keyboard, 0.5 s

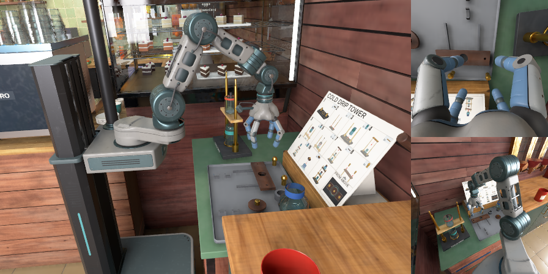R 209 479 1030, 0 100 0, 65 0 76, 95, tips 0 -57 158, 57 0 158, 0 57 158, -57 0 158. Camera 625, -2 41 91, 100 4 0

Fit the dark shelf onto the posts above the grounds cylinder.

> a8 f81 s52 e1
